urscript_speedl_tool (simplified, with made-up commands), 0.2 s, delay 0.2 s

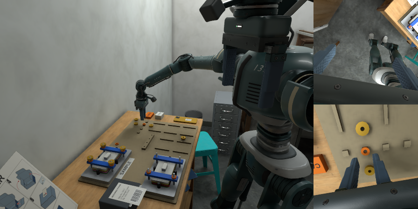R -103 580 1186, 1 100 0, -25 0 -97, 27. L 155 124 360, 0 100 0, -18 0 98, 110. Base. Camera 649, -1 39 92, 100 3 0

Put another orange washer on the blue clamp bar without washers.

right: speedl(in_tool([0.000, 0.000, 0.000, 0.00, 0.00, 0.00]), a=5)
right: rq_move(193)
left: speedl(in_tool([0.000, 0.000, 0.000, 0.00, 0.00, 0.00]), a=5)
left: rq_move(0)
set_base([0.000, 0.000, 0.00])
